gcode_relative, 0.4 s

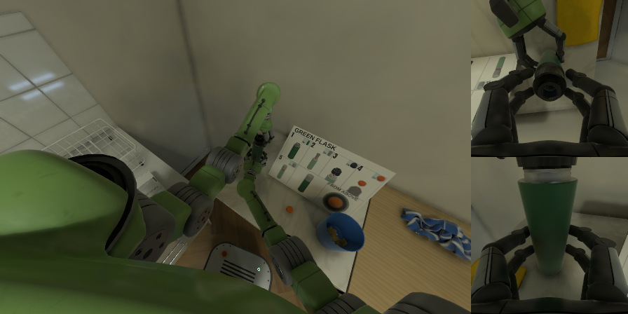R 622 96 82, 97 6 -24, 6 -100 0, 53, tips 19 -34 146, 18 35 146, -18 34 146, -18 -33 146. L 631 97 195, 0 0 -100, 43 90 0, 50, tips 18 33 147, 18 -33 146, -18 -33 147, -18 33 147. Base. Camera 102 26 787, 54 20 -82, 35 -94 0

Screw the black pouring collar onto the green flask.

T1 G91 G1 X0.0 Y0.0 Z0.0 A0.0 B0.0 C0.0 S37.5
T2 G91 G1 X-0.1 Y-0.2 Z0.0 A-0.1 B0.1 C44.6 S49.8
